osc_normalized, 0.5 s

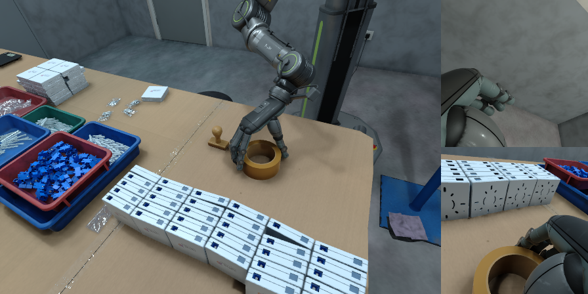R 474 -676 31, 34 -6 -94, -3 -100 5, 114, tips 18 -15 146, 25 121 149, 5 115 149, -15 111 145, -33 114 127. L 607 572 281, 68 -64 -36, -56 -77 31, 114, tips 18 13 147, 25 -124 148, 5 -124 149, -15 -125 145, -33 -123 122. Camera 880 -879 519, -70 16 -69, 29 95 -7

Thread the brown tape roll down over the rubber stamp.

[-0.034, -0.026, 0.250, 0.002, 0.003, -0.030, -0.62, 0.002, 0.113, 0.012, -0.006, -0.051, 0.001, -0.001, -0.056, 0.000, -0.002, -0.027, 0.005, 0.000, 0.000, 0.000, 0.001, -0.002, 0.000, 0.000, 0.000, 0.000, -1.00, 0.000, 0.000, 0.000, 0.000, 0.000, 0.000, 0.000, 0.000, 0.000, 0.000, 0.000, 0.000, 0.000, 0.000, 0.000]
